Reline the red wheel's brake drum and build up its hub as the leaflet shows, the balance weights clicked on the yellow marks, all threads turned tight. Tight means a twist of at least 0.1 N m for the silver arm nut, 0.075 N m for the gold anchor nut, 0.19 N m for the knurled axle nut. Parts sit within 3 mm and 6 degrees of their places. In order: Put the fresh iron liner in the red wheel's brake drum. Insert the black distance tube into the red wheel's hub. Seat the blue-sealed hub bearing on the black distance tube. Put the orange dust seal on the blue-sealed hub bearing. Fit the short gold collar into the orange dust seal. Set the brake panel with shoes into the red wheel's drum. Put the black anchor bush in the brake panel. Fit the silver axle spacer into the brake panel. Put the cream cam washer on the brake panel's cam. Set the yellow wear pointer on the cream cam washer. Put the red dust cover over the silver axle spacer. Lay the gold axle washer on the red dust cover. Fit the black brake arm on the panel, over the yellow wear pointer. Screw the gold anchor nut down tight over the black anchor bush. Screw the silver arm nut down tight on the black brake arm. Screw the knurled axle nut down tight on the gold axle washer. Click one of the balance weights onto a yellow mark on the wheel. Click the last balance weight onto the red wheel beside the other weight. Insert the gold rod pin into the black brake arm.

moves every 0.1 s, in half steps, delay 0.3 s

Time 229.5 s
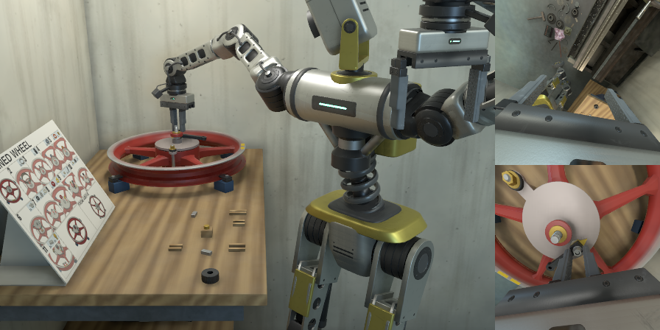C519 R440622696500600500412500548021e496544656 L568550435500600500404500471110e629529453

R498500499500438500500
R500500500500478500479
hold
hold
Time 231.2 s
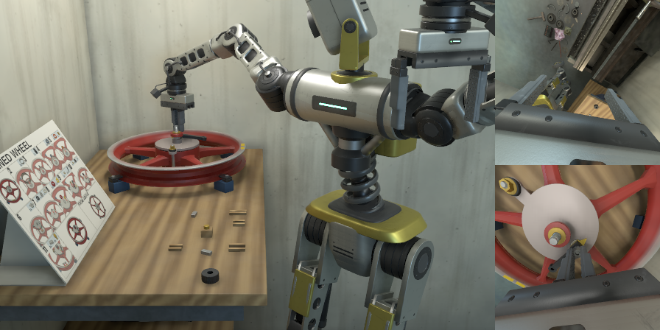C519 R440622696500600500416500555012e494543655 L568550435500600500404500471110e629529453

R500502500500612500500
R500502500500610500500
R500502500500610500500
R500502500501612498500
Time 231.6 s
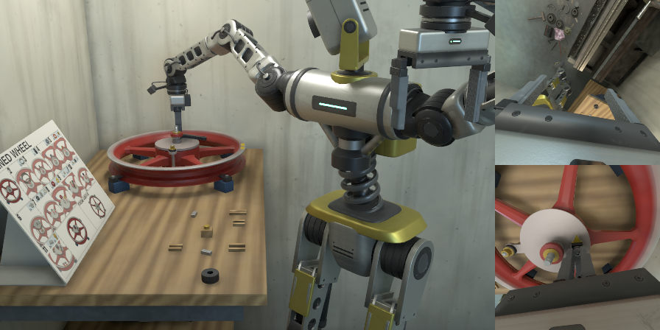C519 R440622696500600500486500599012e491540653 L568550435500600500404500471110e629529453

R500502500501612498500
R500502500500612500500
R500502500500610500500
R500502500501610498500
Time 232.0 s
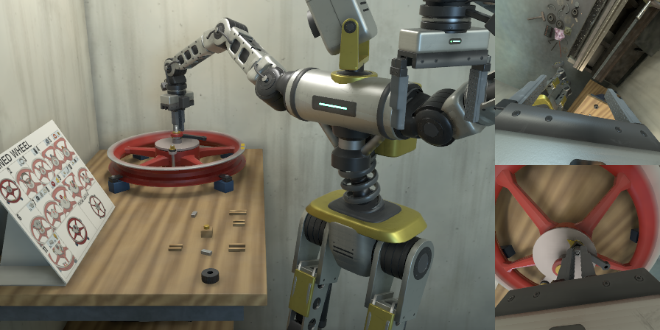C519 R440622696500600500573500569012e487538650 L568550435500600500404500471110e629529453

R500502500501612498500
R500500500500612500500
R500500500500610500500
R500500500500610500500
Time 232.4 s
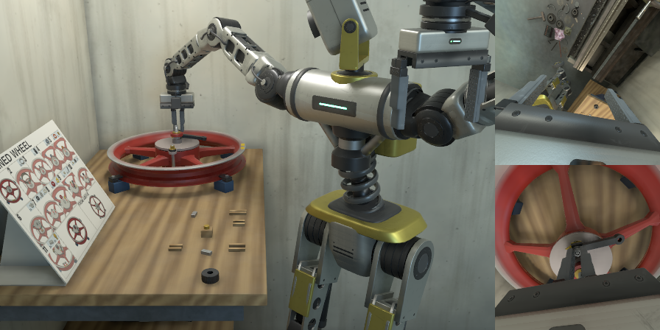C519 R440622696500600500600500491012e483536646 L568550435500600500404500471110e629529453

R500500500500612500500
R500500500500612500500
R500500500500610500500
R500500500500604500500
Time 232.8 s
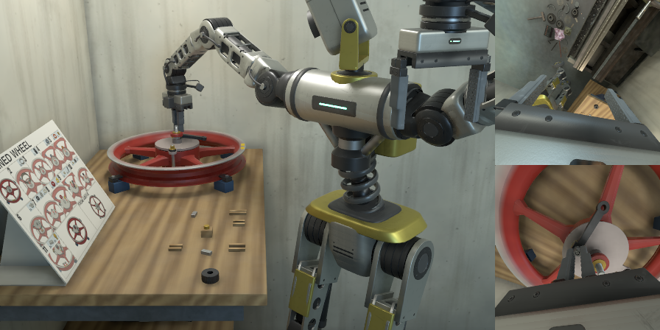C519 R440622696500600500559500419012e478536643 L568550436500600500404500471110e629529453

R500500500501564498500
R500500500501522498500
hold
hold
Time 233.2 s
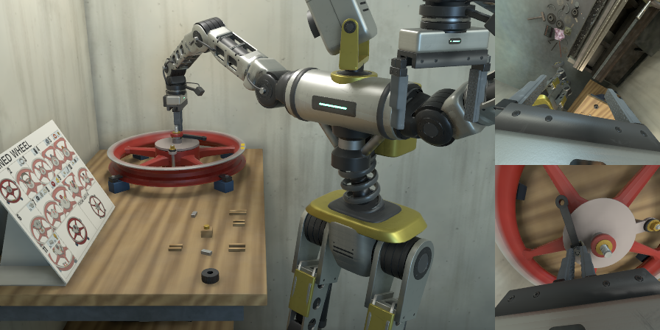C519 R440622696500600500490500401012e473537639 L568550436500600500404500471110e629529453

R502500501500500500510
R502500501500500500509
hold
hold
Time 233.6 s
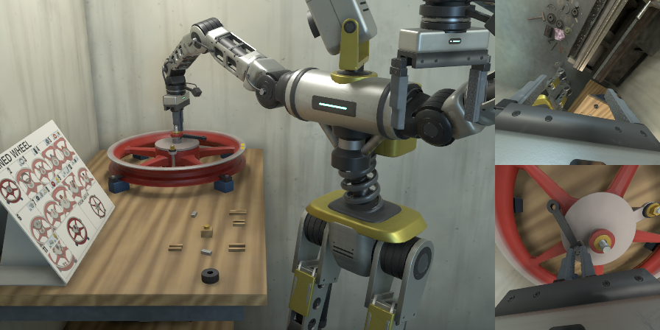C519 R440622696500600500471500404012e473537639 L568550436500600500404500471110e629529453

R498500499500492500500
R498500499500450500500
R500500500500408500500e523494517
R500500500500390500500
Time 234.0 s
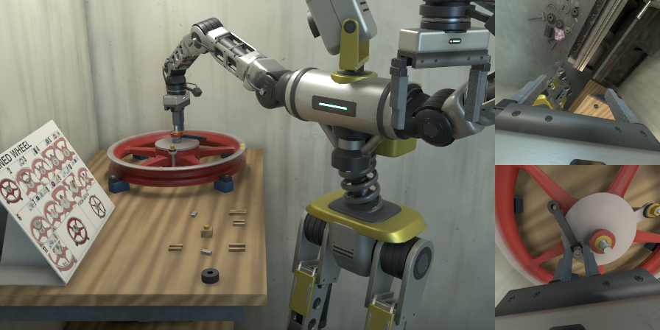C519 R440622696500600500471500404021e473537639 L568550436500600500404500471110e629529453

R502500501500386500500
R500498500500386500500
R500498500500386500500
R500500500500386500500
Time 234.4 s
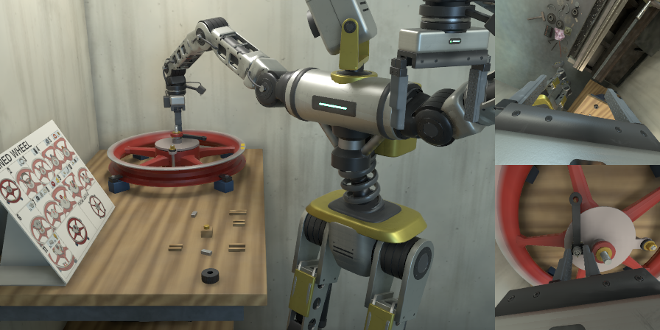C519 R440622696500600500517500402021e477536642 L568550435500600500404500471110e629529453

R500502500500386500500
R500500500500386500500
R500500500500384500500
R500500500500384500500
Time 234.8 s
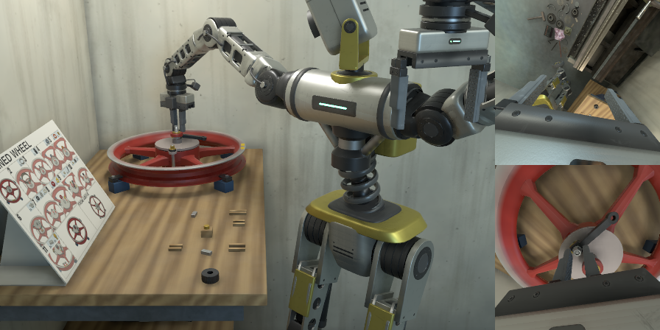C519 R440622696500600500592500460021e481536645 L568550435500600500404500471110e629529453

R500500500500386500500
R500500500500386500500
R500500500500386500500
R500500500500386500500
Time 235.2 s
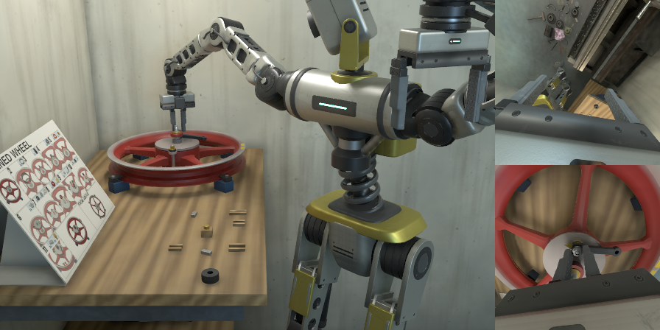C519 R440622696500600500589500545021e486537648 L568550435500600500404500471110e629529453

R500500500500386500500
R500500500500386500500
R500500500500386500500
R500500500500386500500
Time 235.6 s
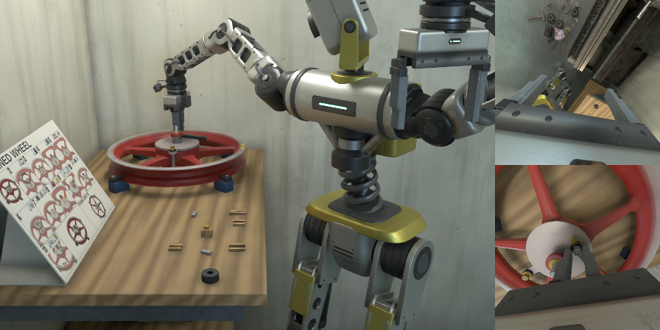C519 R440622696500600500534500594021e490539652 L568550436500600500404500471110e629529453

R500500500500386500500
R500500500500386500500
R500500500500386500500
R500500500500386500500
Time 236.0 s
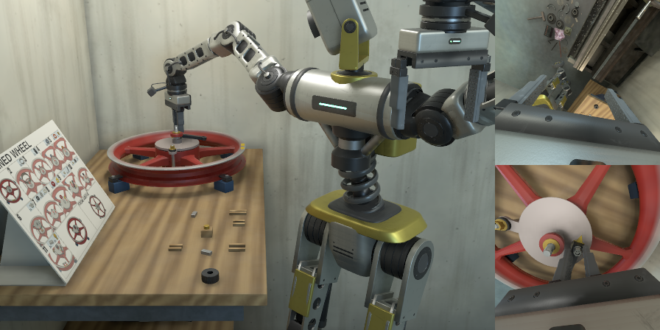C519 R440622696500600500441500580021e494542654 L568550436500600500404500471110e629529453

R500500500501394498500
R500500500501434498500
R500500500498476499479
hold
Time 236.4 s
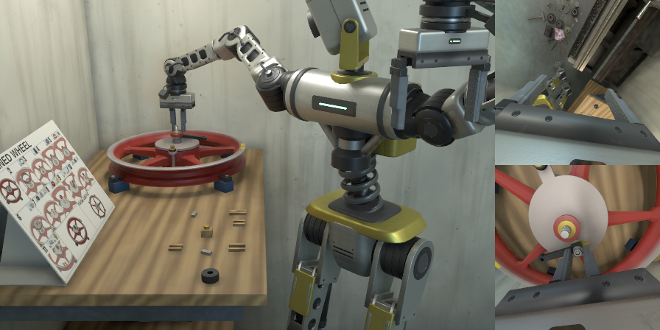C519 R440622696500600500402500517021e497545656 L568550436500600500404500471110e629529453

hold
hold
R500502500500508500500
R500502500500550500500
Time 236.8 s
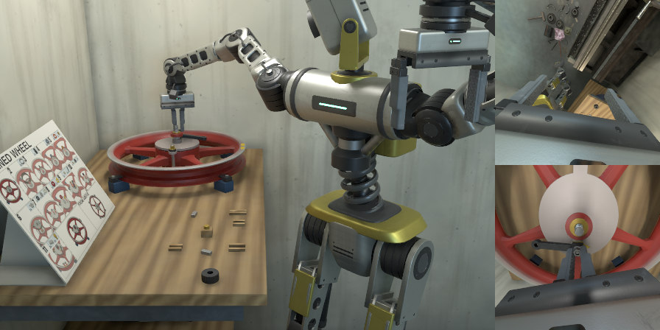C519 R440622696500600500403500476012e497546657 L568550435500600500404500471110e629529453

R500502500500594500500
R500502500500612500500
R500502500502616501500e491488495
R500502500502616501500
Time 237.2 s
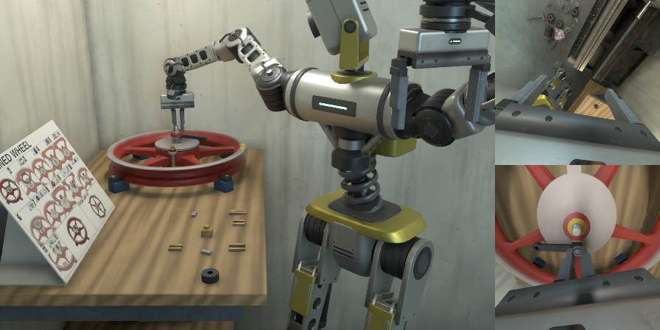C519 R440622696500600500400500493012e497546657 L568550435500600500404500471110e629529453

R500502500500616500500
R500502500500616500500
R500502500500616500500
R500502500500618500500
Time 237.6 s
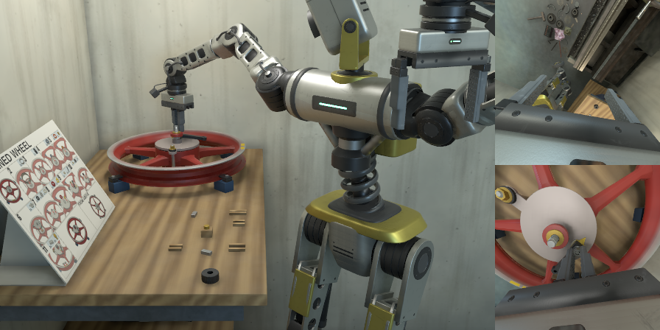C519 R440622696500600500430500571012e495543655 L568550435500600500404500471110e629529453

R500502500501618498500
R500502500501616498500
R500502500500616500500
R500502500500616500500
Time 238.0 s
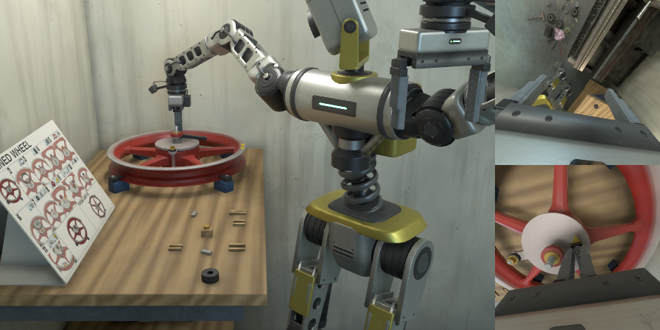C519 R440622696500600500511500599012e491540652 L568550435500600500404500471110e629529453

R500502500501616498500
R500502500501616498500
R500502500500616500500
R500502500500616500500
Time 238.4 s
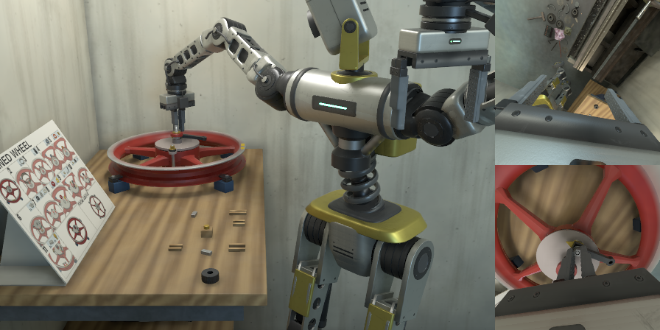C519 R440622696500600499584500554012e486538649 L568550435500600500404500471110e629529453

R500502500501616498500
R500502500501616498500
R500502500500616500500
R500502500500616500500e486500488
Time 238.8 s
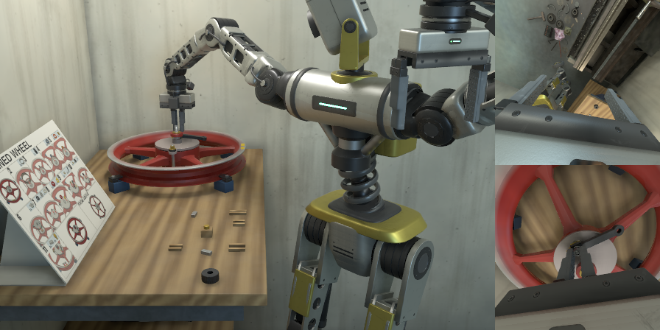C519 R440622696500600500595500469012e481536645 L568550435500600500404500471110e629529453

R500502500500616500500
R500502500500616500500
R500502500500616500500
R501502498500616500500
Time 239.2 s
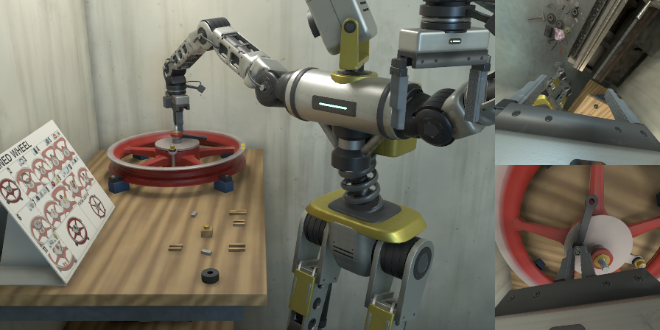C519 R440622696500600500536500407012e477536642 L568550435500600500404500471110e629529453

R501502498500608500500
R501502498500568500500
hold
hold
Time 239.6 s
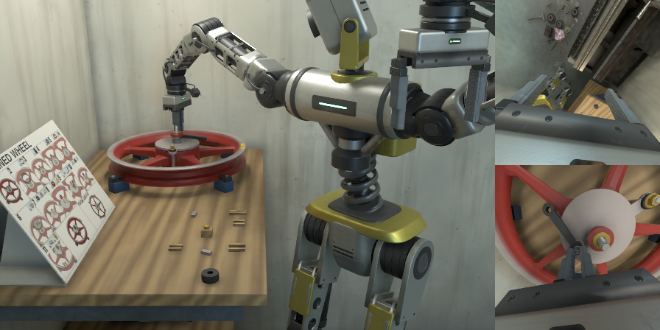C519 R440622696500600500451500413012e473537639 L568550436500600500404500471110e629529453

hold
R501502498501500498510
R501502498500500500509
R500500500500498500500
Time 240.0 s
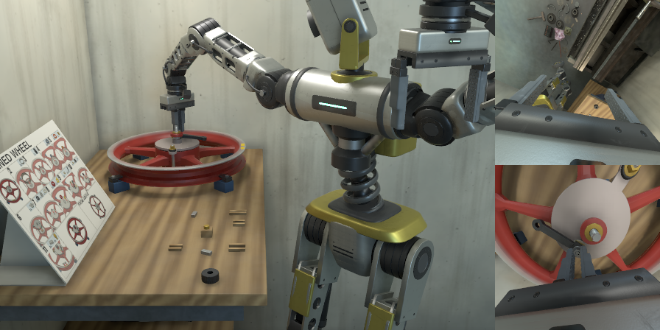C519 R440622696499600500427500432012e471537638 L568550436500600500404500471110e629529453

hold
R499498502500474500500
R500498500500428500500
R500500500500396500500
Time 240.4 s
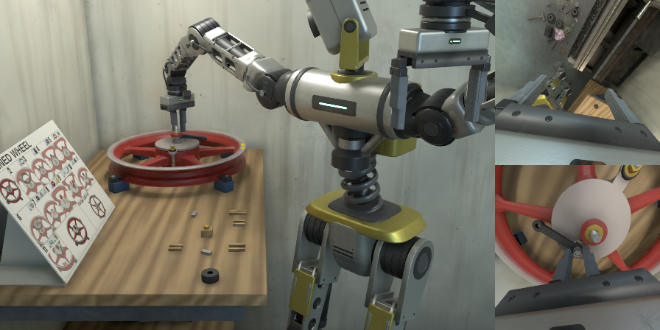C519 R440623696500600500427500432021e471537638 L568550435500600500404500471110e629529453

R500500500500386500500
R500500500500384500500
R500500500501386498500
R500500500501386498500
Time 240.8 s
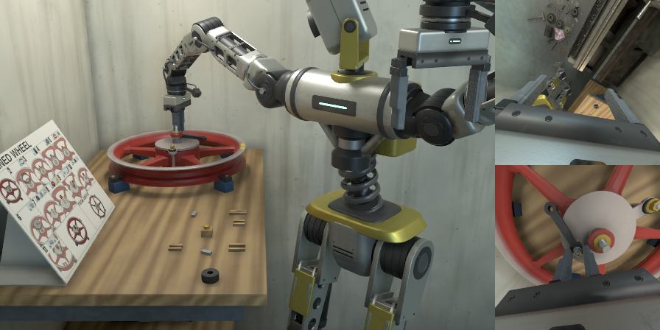C519 R440623696500600500476500403021e473537639 L568550435500600500404500471110e629529453

R500500500500386500500
R500500500500386500500
R500500500500386500500
R500500500500386500500
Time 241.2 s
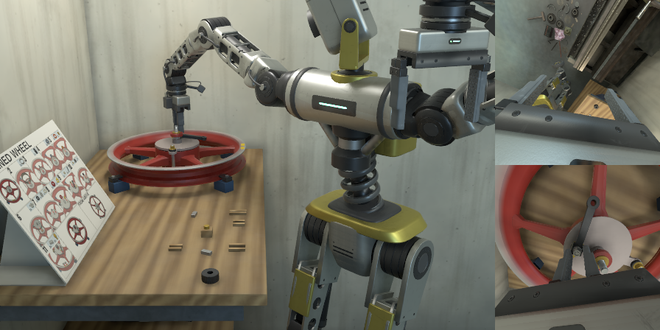C519 R440623696500600500559500419021e477536642 L568550435500600500404500471110e629529453

R499500502500386500500
R500500500500386500500
R500500500500386500500e527508518
R500500500501384498500
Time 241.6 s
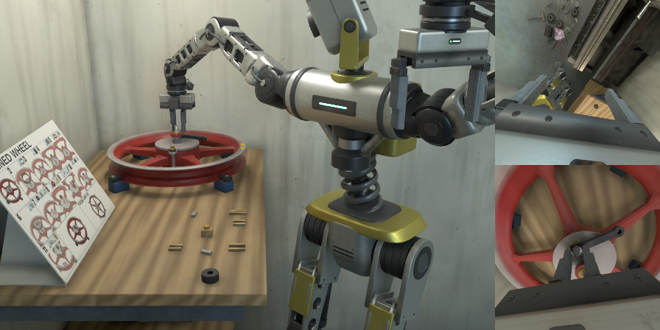C519 R440623696500600500598500482021e482536646 L568550436500600500404500471110e629529453

R500500500500386500500
R500500500500386500500
R500500500500386500500
R500500500500386500500
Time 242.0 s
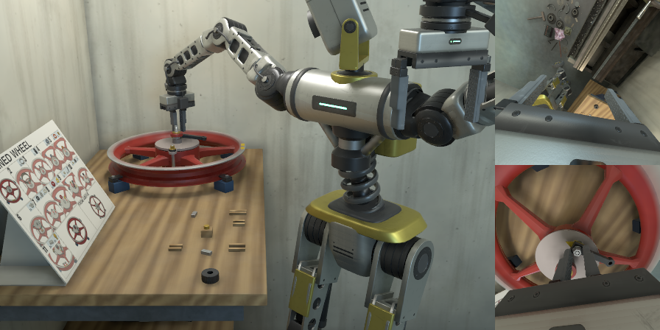C519 R440623696500600500576500564021e487538650 L568550436500600500404500471110e629529453

R500500500500386500500
R500500500500386500500
R500500500500386500500
R500500500500386500500
